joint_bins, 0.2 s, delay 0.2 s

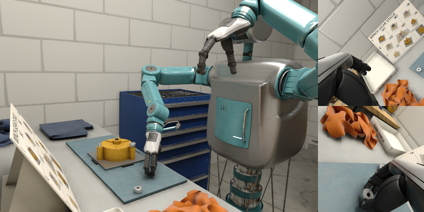R joints 99 22 -117 98 54 -35 53, 510 -9 836, 0 0 -100, 69 72 0, 20, tips 15 29 124, 21 64 126, 4 64 125. L joints 114 48 -55 116 84 -112 62, 446 220 1212, 0 0 -100, -100 0 0, 96, tips 15 12 123, 21 -106 124, 4 -106 125. Torso joints 269. Base. Camera 903 709 1226, -49 -85 -18, -87 49 4

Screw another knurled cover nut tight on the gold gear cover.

141 141 123 122 166 138 87 15 128 128 128 128 128 128 128 128 128 128 128 128 128 128 128 128 255 128 128 128 128 128 128 128 128 128 128 128 128 128
